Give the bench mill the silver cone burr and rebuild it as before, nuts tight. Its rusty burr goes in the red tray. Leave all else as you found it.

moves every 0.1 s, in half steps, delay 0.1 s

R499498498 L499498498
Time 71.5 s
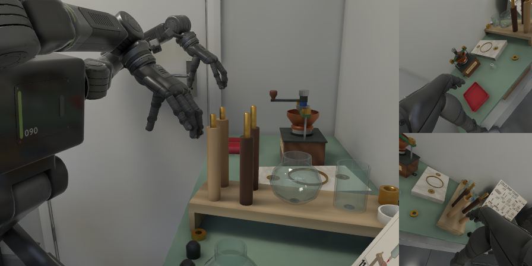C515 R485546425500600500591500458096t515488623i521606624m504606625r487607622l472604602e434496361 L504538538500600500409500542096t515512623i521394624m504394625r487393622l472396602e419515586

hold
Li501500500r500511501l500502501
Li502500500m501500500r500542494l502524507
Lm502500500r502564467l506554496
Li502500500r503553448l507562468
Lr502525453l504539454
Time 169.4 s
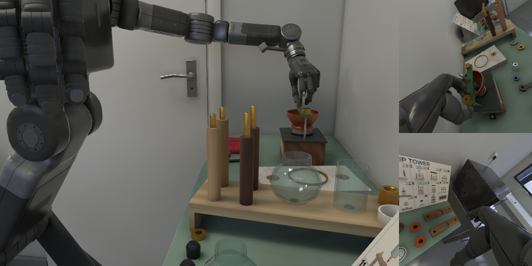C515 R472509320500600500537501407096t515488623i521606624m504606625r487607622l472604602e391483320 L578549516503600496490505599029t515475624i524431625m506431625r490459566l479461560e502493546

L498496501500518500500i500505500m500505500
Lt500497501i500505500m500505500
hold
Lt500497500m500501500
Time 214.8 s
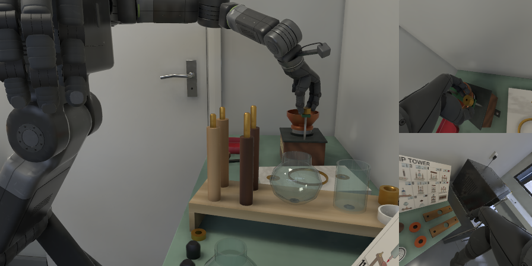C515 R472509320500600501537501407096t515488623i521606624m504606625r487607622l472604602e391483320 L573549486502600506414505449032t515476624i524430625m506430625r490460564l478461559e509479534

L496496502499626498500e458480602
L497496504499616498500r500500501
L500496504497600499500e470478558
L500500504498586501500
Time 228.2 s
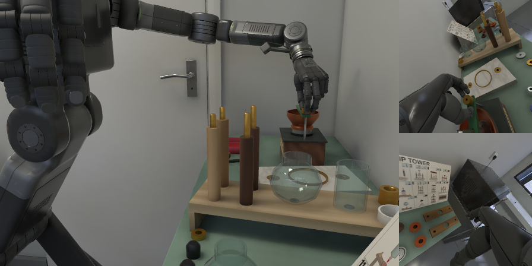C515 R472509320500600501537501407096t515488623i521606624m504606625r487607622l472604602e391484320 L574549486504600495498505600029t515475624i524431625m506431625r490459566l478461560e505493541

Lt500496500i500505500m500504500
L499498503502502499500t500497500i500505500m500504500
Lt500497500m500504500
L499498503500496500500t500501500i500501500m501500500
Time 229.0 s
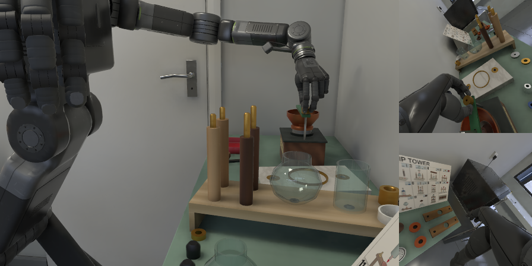C515 R472509319500600501537501407096t515488623i521606624m504606625r487607622l472604602e391484320 L574549486504600496484504599017t515469624i524438625m506437624r490459564l479461558e502493548

L499498503499420498500t502483495i498510497m500508497r500500497l501500497
L498498501499422498500t502482494i498511497m500509497
L498498501500426500500t502479493i498512496m500511496r500500497l500500498
L498498501498430501500t502476491i498514495m499512495r499500497l500500498e495494509
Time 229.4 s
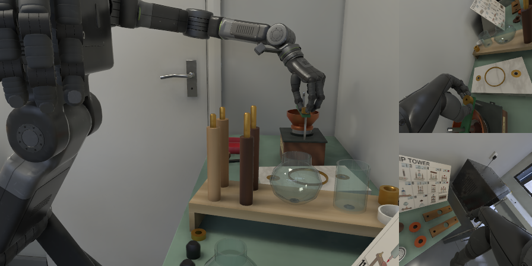C515 R472509320500600501537501407096t515488623i521606624m504606625r487607622l472604602e391484320 L573549486506600499437505578016t515468624i524438625m506437625r491460561l480461555e498486555

L500500500500424500500t502478492l500500498e494532501
L500498500500416500500t502481493i498511496m499510495r500499497l500499498e497560488
L501498502500406500500t503480493i498511496m500511495r500499498e504568471
L501498502500394500500
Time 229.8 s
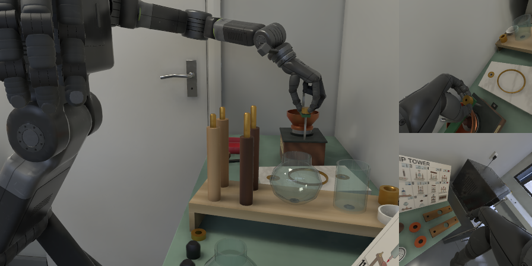C515 R472509320500600501537501407096t515488623i521606624m504606625r487607622l472604602e391483320 L573549485505600502408504538016t514468624i524438625m506437625r490459557l479460552e498494554

L501498502500388500500r499499499l500499499
L501498502502398499500t503482494i498510497m499510496
L501496502502418499500t503480493i498511497m499511496r500498499
L499492503502454499500t503482494i498510497m499509496l500499499
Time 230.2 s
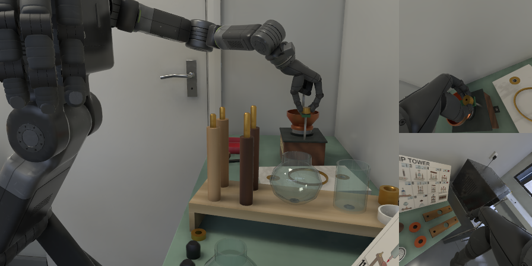C515 R472509319500600501537501407096t515488623i521606624m504606625r487607622l472604602e391483320 L573549485503600505404505472016t515468624i524438625m506437625r490458556l478459551e503500541

L500490504500480500500t502487496i498508497m500507497
Ll500499500
Lt502485495m500508497
Lt502482494i498509497
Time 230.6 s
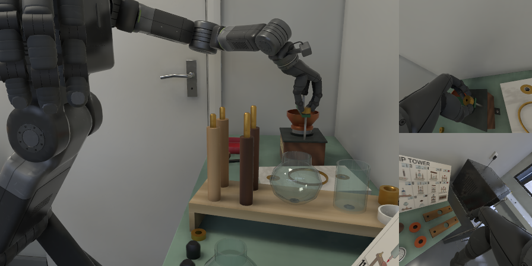C515 R473509320500600501537501407096t515488623i521606624m504606625r487607622l472604602e391483320 L574548485503600505409504459017t516469624i524438625m506437625r490457556l478458551e504500539

Lt502480493i498510497m500509496
Lt502478492i498512496m500511495
L499492503500490500500
L499492503500470500500t502479493m499511496
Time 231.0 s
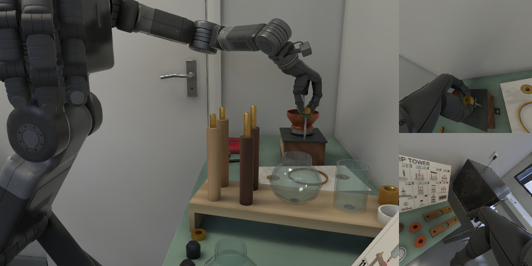C515 R472509320500600501537501407096t515488623i521606624m504606625r487607622l472604602e391483320 L574548485502600505410504457016t516469624i524439625m507437625r490457556l478458551e504500538

L499494503500446500500
L499496503500428500500t501480493i498511496m499510496e523500427
L499496503502418499500t501481494i498510497m500509496
L499498503502414499500t501483495i498509498m500508497
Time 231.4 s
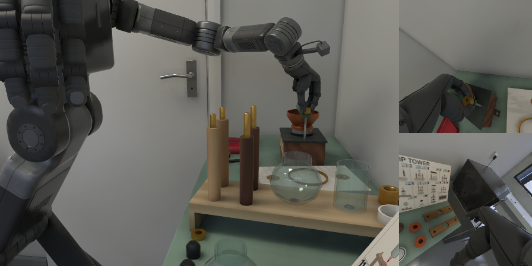C515 R472509319500600501537501407096t515488623i521606624m504606625r487607622l472604602e391483320 L574548485500600506435504424016t515469624i524439625m506438625r490457556l478458551e508501526

L499502503500420500500t501486496i498507498m500506497
L498504501500432500500t501489497i499505498m500505498
L499498503500456500500t501491497m500504498
L498492501500480500500t501491498i499504499
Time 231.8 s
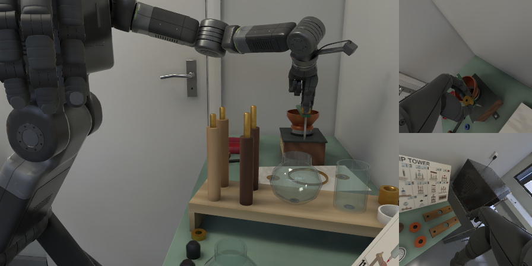C515 R472509319500600501537501407096t515488623i521606624m504606625r487607622l472604602e391483320 L574548485498600505475505403017t515470624i524439625m506437625r490457556l478458551e510501512

L499490503500494500500t501490497i499505499
Lt501486496i498506498m500506497
Li498507498
hold
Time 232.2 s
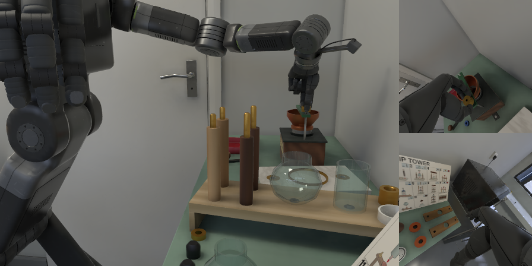C515 R472509320500600501537501407096t515488623i521606624m504606625r487607622l472604602e391483320 L574547485497600505477505403017t515470624i524439625m506438625r490457556l478458551e510500511

Lt501485496i499507498
Lt502485496m499507498
L497492504
L497486504
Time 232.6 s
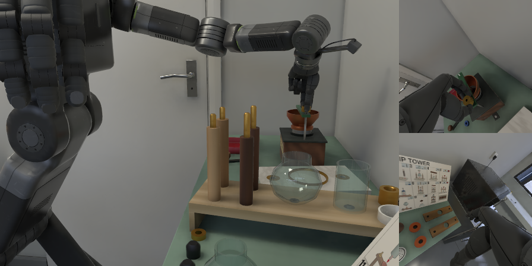C515 R472509320500600501537501407096t515488623i521606624m504606625r487607622l472604602e391483320 L574547485497600505477505403017t515470624i524439626m506437625r490457556l478458551e510500511

L499478503t501486496
L498476501t501487496i499506498m500506497
L498482501t501488497m500505498
Lt501489497
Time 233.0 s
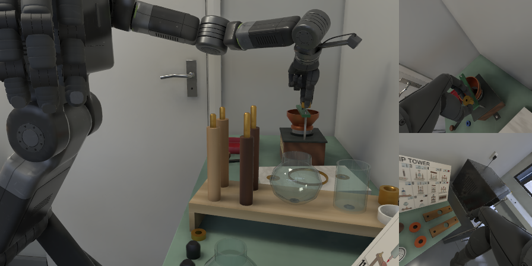C515 R472509320500600501537501407096t515488623i521606624m504606625r487607622l472604602e391483320 L574544485497600505477505403017t515470624i524439626m506437625r490457556l478458551e510499511

Lt501487496m500506498
Lt501485496i498507498
Lt502484495i498508498m500507497
L499490503500502500500m500508497
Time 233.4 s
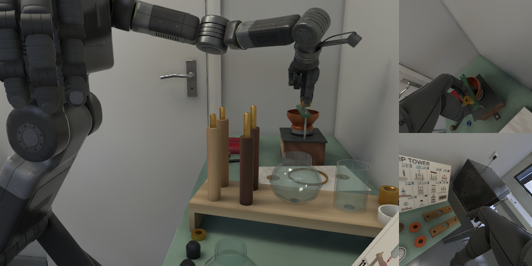C515 R472509320500600501537501407096t515488623i521606624m504606625r487607622l472604602e391483320 L574544485497600505477505403017t515469624i524438626m506437625r490457556l478458551e510499511

L497478504500506500500e507480510
L493456512500514500500t502486496m500507497e507460539
L483438526500522500500i499507497e504446569
L469448550500530500500t501487496e495446602
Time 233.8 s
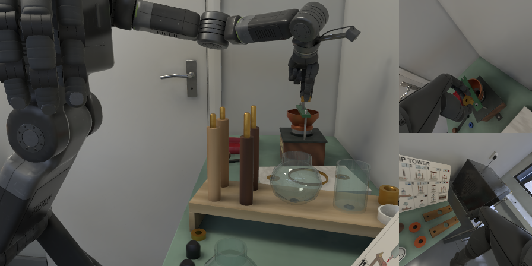C515 R472509319500600501537501407096t515488623i521606624m504606625r487607622l472604602e391483320 L573537487498600506469505405016t515469624i524439626m506437625r490457556l478458551e511493518

L448480578500534500500i499507498m500506498e479458632
L435520597498534501500t501486496i499507498m500507497e460480645
L433542601498532501500t502483495i499508498m500508497
L432552599498530501500
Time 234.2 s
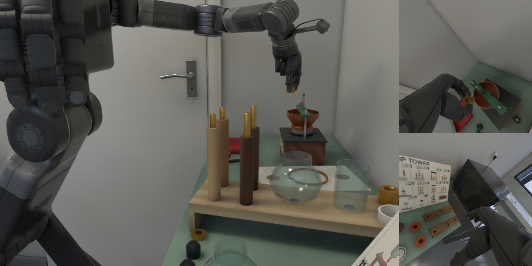C515 R472509320500600501537501407096t515488623i521606624m504606625r487607622l472604602e391483320 L562538503500600506450505414017t515469624i524439626m506437625r490457556l478458551e505488543

L433554596501530502500t502484495
L435552595501530502500t502485496
L435554597501530502500t501486496i498507498m499507497
L436552599498528501500t501487496
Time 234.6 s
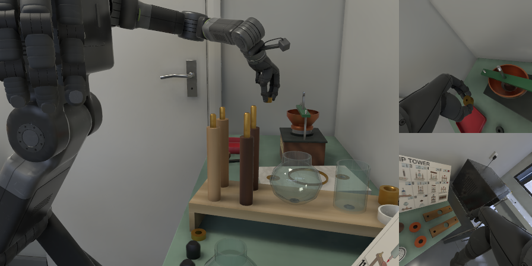C515 R472509320500600501537501407096t515488623i521606624m504606625r487607622l472604602e391483320 L550549521500600506433505425016t515469624i525439626m506437625r490457556l478458551e490490565

L436554599498528501500i498506498m499506497
L436552599500528500500t501490497i499505498m500505498
L435552597500528500500t501491498m500504499
L434554598500528500500
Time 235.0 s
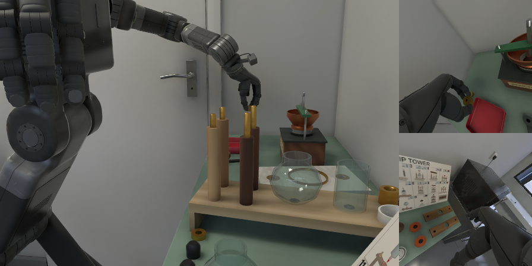C515 R472509320500600501537501407096t515488623i521606624m504606625r487607622l472604602e391483320 L538559540501600506421505439017t515470624i524439625m506437625r490457556l478458551e470488580

L435554597500528500500t501488497m500505498
L436558594500530500500t502486496i499506498m500507497
L441560590500530500500t502485495i499507498
L453576573500530500500t502484495
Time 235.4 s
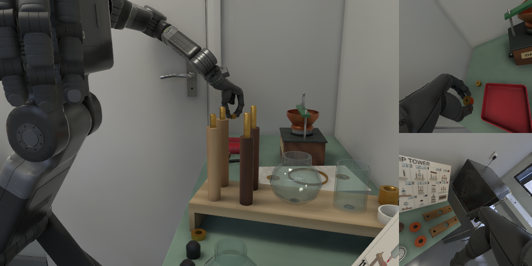C515 R472509320500600501537501407096t515488623i521606624m504606625r487607622l472604602e391483320 L526570558502600506411505455017t515470624i524439625m506437625r490457556l478458551e451482588

L471592547500528500500m500507497
L487596519498524501500i498508498m500508497
L496580506498518501500
L500554500500510500500
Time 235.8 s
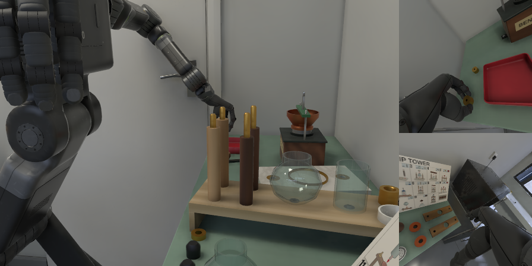C515 R472509320500600500537500407096t515488623i521606624m504606625r487607622l472604602e391483320 L521587564503600505405504470016t516469624i524439626m506437625r490457556l478458551e451485588

L502532499
L502516499t501486496i499507498m499507497
Lt501491497i499505498m499505498
hold
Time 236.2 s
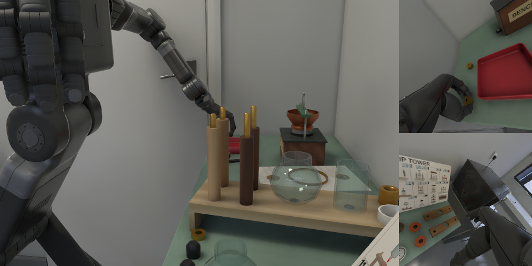C515 R472509320500600500537500407096t515488623i521606624m504606625r487607622l472604602e391483320 L521591564503600505404505472016t515469624i524439626m506437625r490457556l478458551e453487587

hold
Lt501489497
Lt501485496i499507498m500507497
Lt502484495
L504498498t502484495i499508498m500508497
L505500496
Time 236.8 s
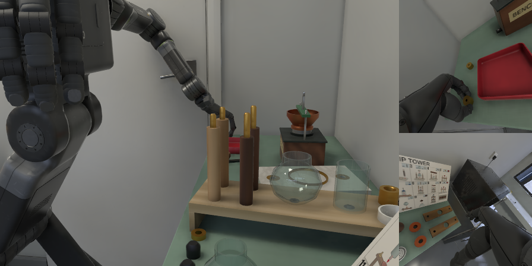C515 R472509320500600500537500407096t515488623i521606624m504606625r487607622l472604602e391483320 L521591564503600505404504472016t516469624i524439626m506438625r490457556l478458551e453487587

hold
Lt501485496i498507498m500507497
hold
Lt501486496
Lt501490497i499505498m500505498
L500498500t500497499i500501499m500501499
Lt500501500i500499500m500499500
Lt500501500i500499500m500499500
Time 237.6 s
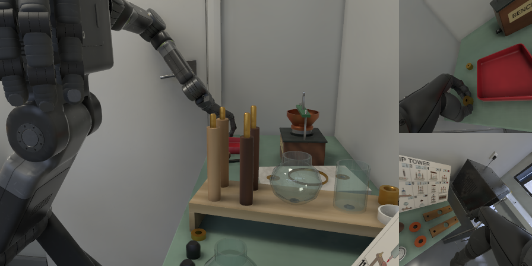C515 R472509320500600500537500407096t515488623i521606624m504606625r487607622l472604602e391483320 L522591563503600505404505472018t515470624i524438625m506437625r490457556l478458551e454487587

L503498501t500502500i500498500m500498500
Lt500502500i500497500m500498500
Lt500506500i500492500m500494500r500501502l500501501
Lr500502504l501502503
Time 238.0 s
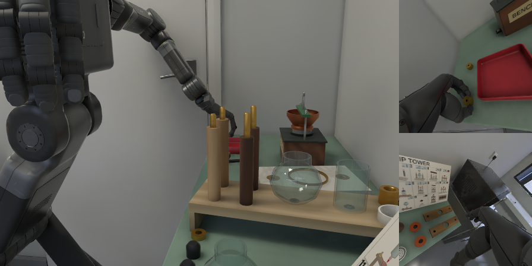C515 R472509320500600500537500407096t515488623i521606624m504606625r487607622l472604602e391483320 L522591564503600505404505472023t515473624i524435626m506434625r490457556l478458551e454487587

L502498499r500501503l501502506
Lt500501500r500501506l500501504
L502496499r500501505
L502496499r500500504l500500502
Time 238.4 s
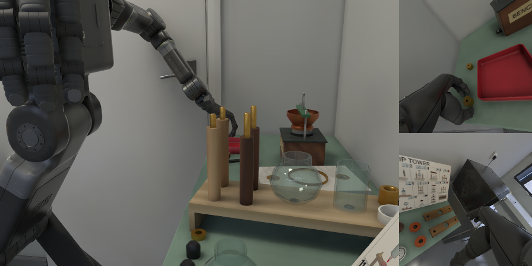C515 R472509320500600500537500407096t515488623i521606624m504606625r487607622l472604602e391483320 L522591564503600505404505472033t515477624i524429626m506430625r490459561l478460556e453487587

L502488499i499501500r500500502
L502480499r500500502
L509464491499504498500l500500502
L521448474497508499500
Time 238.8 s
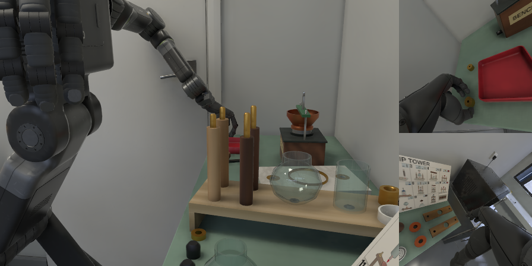C515 R472509320500600500537500407096t515488623i521606624m504606625r487607622l472604602e391483320 L522588564503600505404505472032t515477624i523430626m506430625r490459565l478460558e452485588

L540436454498510501500
L557430438498512501500l501501501
L565430427500514500500
L568428424500514500500e541500489
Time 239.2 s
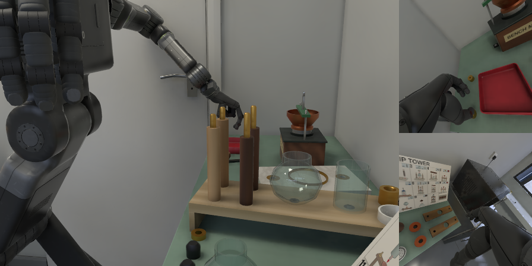C515 R472508320500600500537500407096t515488623i521606624m504606625r487607622l472604602e391483320 L529577555504600504402505479032t515477624i523430626m506430625r490459566l478461559e454484587

L568428424498514501500
L568428424498514501500
L566430424498514501500
L566430424498512501500
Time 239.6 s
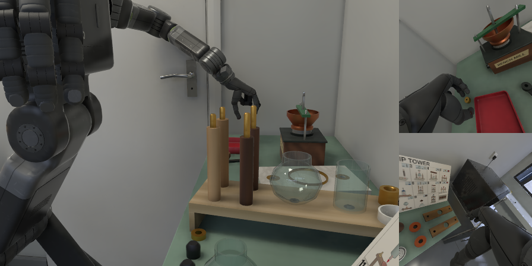C515 R472509320500600500537500407096t515488623i521606624m504606625r487607622l472604602e391484320 L542563540504600503401504488032t515477624i523430626m506430625r490459566l479461560e463484584

L568428424498512501500
L568428424498514501500
L567430426499514498500
L567428426499514498500
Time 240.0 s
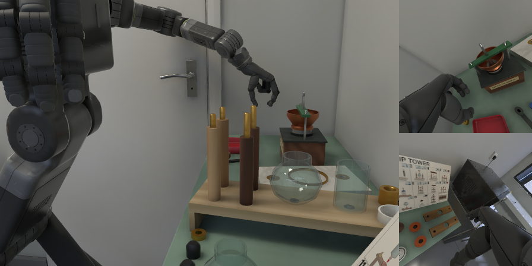C515 R472509320500600500537500407096t515488623i521606624m504606625r487607622l472604602e391484320 L554550526503600502400503496032t515477624i523430626m506430625r490459566l479461560e475484578

L564430425500514500500
L566428424498514501500
L566432424498512501500
L568430424497512499500e566474438
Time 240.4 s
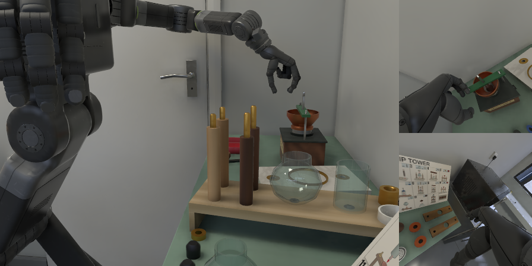C515 R472509320500600500537501407096t515488623i521606624m504606625r487607622l472604602e391484320 L567536511503600501400503505032t515477624i523430626m506430625r490459566l479461560e487482568

L555468439500514500500
L535526461500514500500
L513576485500510500500
L504590498
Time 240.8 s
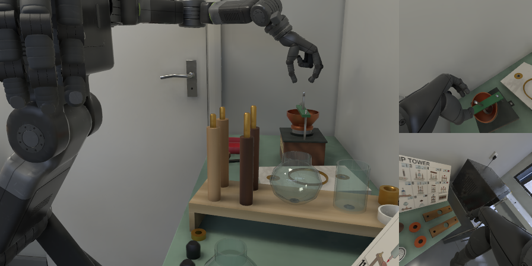C515 R472509319500600501537501407096t515488623i521606624m504606625r487607622l472604602e391484320 L576534501503600500401503514032t515477624i523430626m506430625r490459566l479461560e495482561

L500580504
L499570503
L498552501
L500536500i500501500
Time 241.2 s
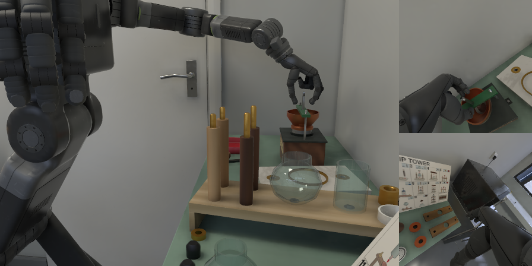C515 R472509320500600500537501407096t515488623i521606624m504606625r487607622l472604602e391484320 L576549501503600500401503515032t515477624i523430626m506430625r490459566l479461560e495488559

L501520502t500494500i500507500m500506500
Lt500489500i500506500m500511500
L498502501i500506500
Lt500501500i500506500m500505500
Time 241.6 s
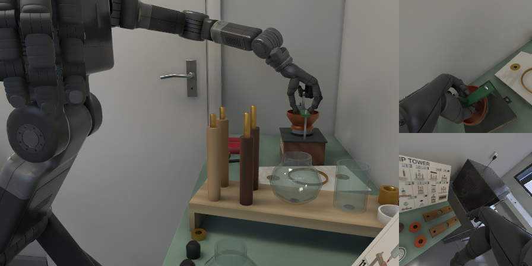C515 R472509320500600501537501407096t515488623i521606624m504606625r487607622l472604602e391484320 L576553501504600500401503515021t515471625i523436626m506436626r490459566l479461560e495490559

Lt500497498i500503499m500502498
Lt501489496i500505498m500504497r500500498l500500498
Lt502481494i499507497m500506496r500500497
Lt502482495m500507497l501500497
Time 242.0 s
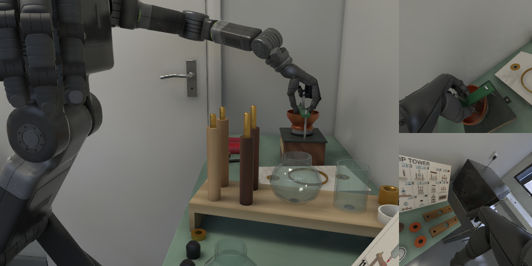C515 R472509320500600501537501407096t515488623i521606624m504606625r487607622l472604602e391484320 L576553501503600500401503515019t515471624i524437625m506437625r490460565l479461559e495490559

Lr500500497l501499497
L499498503t502484496r500500497
L497498504l500500498
Lr500500497l500500498
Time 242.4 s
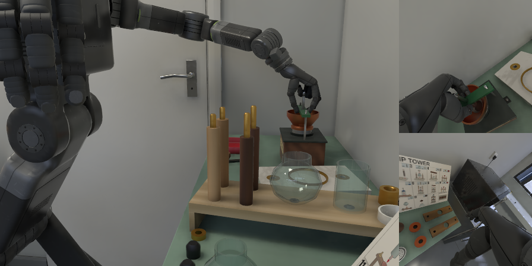C515 R472509320500600501537501407096t515488623i521606624m504606625r487607622l472604602e391484320 L576553501504600500401504515018t515470624i524437625m506437625r491460561l479460555e495490559

hold
Li499509497r499499497l500499498
hold
L498496501
L498492501r500499498l500499498
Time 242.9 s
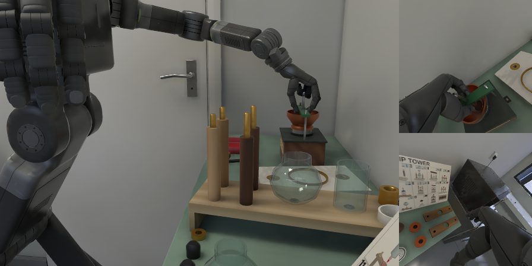C515 R472509320500600501537501407096t515488623i521606624m504606625r487607622l472604602e391484320 L576553501504600500401504515018t515470624i524437625m506437625r490459558l479460553e495490559

L498482501
L498470501e498480505
L498456501
L498450501r500499500
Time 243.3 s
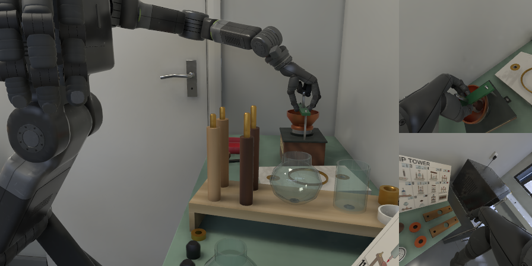C515 R473509320500600501537501407096t515488623i521606624m504606625r487607622l472604602e391483320 L576550501503600500401503515018t515470624i524437625m506437625r490458556l478459551e495487560

L498448501
L498446501
L499448503
L498454501
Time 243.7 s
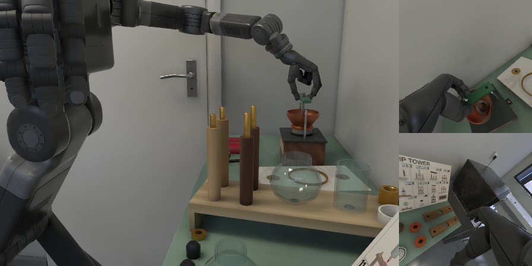C515 R472509320500600501537501407096t515488623i521606624m504606625r487607622l472604602e391483320 L576541501504600500401504515018t515470624i524437625m506437625r490457556l478459551e494484561

L498464501
L498478501
hold
hold
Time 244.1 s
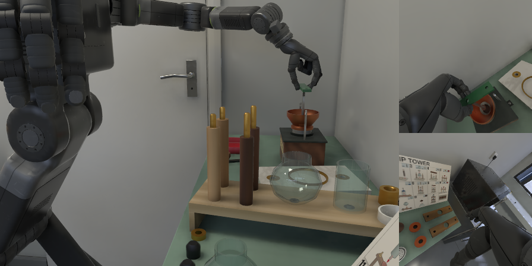C515 R472509320500600501537501407096t515488623i521606624m504606625r487607622l472604602e391483320 L576535501504600500401504515018t515470624i524437625m506437625r490457556l478459551e494482561

hold
hold
L499484503
L494474505
L475476521498502501500
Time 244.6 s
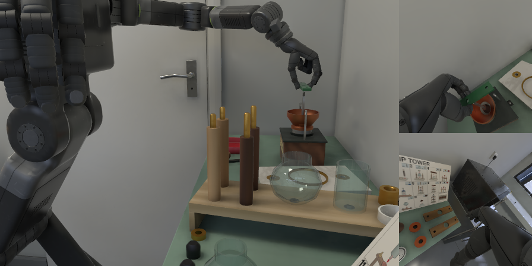C515 R472509320500600501537501407096t515488623i521606624m504606625r487607622l472604602e391483320 L576533501504600500401504515018t515470624i524437625m506437625r490457556l478459551e494482562

L450498539
L429530556e440506560
L421560562e432510561
L419578563500502500500e426514559
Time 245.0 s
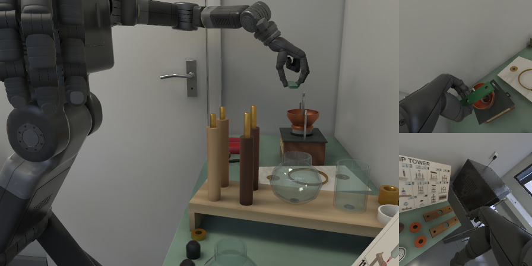C515 R472509320500600501537501407096t515488623i521606624m504606625r487607622l472604602e391483320 L564538510503600499401503516018t515470624i524437625m506437625r490457556l478459551e484482571

L421580562e427514552
L420578560
L420576560
L420580560
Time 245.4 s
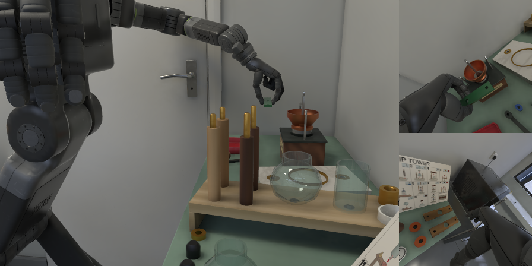C515 R472509320500600501537501407096t515488623i521606624m504606625r487607622l472604602e391484320 L549553521504600499401504517018t515470624i524437625m506437625r490457556l478459551e470485581

L420580560501502502500
L420580560
L422580559
L435580551498502501500
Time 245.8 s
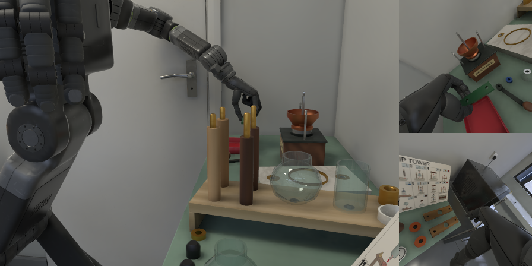C515 R472509320500600500537501407096t515488623i521606624m504606625r487607622l472604602e391484320 L534568533503600500402503517018t515470624i524437625m506437625r490457556l478459551e458485586

L448582540
L471568523
L486548509
L498524501
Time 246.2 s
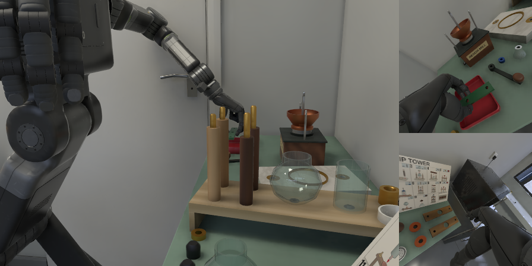C515 R472508320500600500537500407096t515488623i521606624m504606625r487607622l472604602e391484320 L527582538503600499402503518018t515470624i524437625m506437625r490457556l478459551e456487586

hold
hold
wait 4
L504500500t503484495
hold
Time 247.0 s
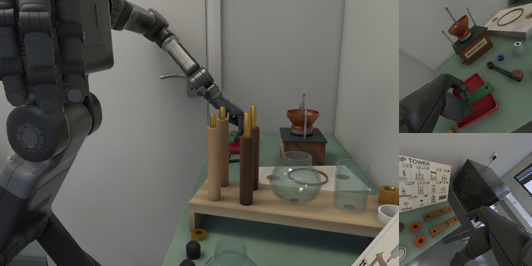C515 R472509320500600500537500407096t515488623i521606624m504606625r487607622l472604602e391484320 L527583538503600499402503518018t515470624i524437625m506437625r490457556l478459551e457487586

hold
hold
L502506499502500499500
L502516499
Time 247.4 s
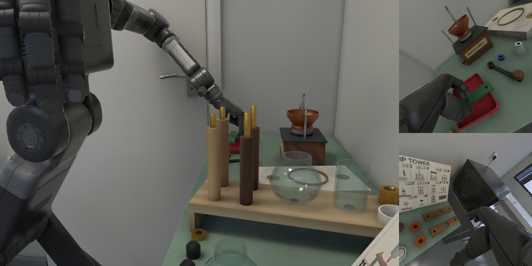C515 R472509320500600500537500407096t515488623i521606624m504606625r487607622l472604602e391483320 L527583538503600499402503518018t516470624i524437625m506437625r490457556l478459551e457488586

L502520499502500499500
L502516499
hold
hold
